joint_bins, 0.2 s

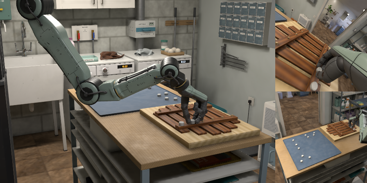R joints 31 27 88 20 -84 -31, 669 -249 67, 0 0 -100, 100 7 0, 14, tips 20 39 149, 31 72 150, 8 71 150, -13 52 67. Torso joints 695. Base. Camera 27 -1492 568, 30 92 -27, 95 -31 0

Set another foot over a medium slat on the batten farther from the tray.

128 128 128 128 128 128 36 128 124 128 128 130 128 128 130 128 128 128 128 128 128 128 128
